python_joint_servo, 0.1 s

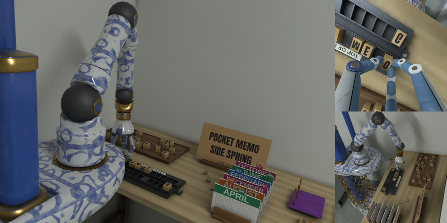R joints -12 39 8 125 -20 27 -51, 377 90 45, -12 -12 -99, 3 99 -12, 15, tips 0 -27 147, 9 5 148, -8 5 147. Torso joints 590. Base. Camera -536 -602 611, 84 46 -30, 51 -86 10
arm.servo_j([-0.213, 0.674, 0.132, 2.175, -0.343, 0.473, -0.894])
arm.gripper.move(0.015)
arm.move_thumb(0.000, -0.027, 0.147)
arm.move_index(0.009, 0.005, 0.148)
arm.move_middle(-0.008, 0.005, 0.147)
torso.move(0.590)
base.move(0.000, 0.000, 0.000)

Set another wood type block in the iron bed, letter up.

arm.servo_j([-0.177, 0.661, 0.146, 2.220, -0.343, 0.389, -0.915])
arm.gripper.move(0.001)
arm.move_thumb(0.000, -0.019, 0.144)
arm.move_index(0.010, 0.000, 0.147)
arm.move_middle(-0.009, 0.000, 0.146)
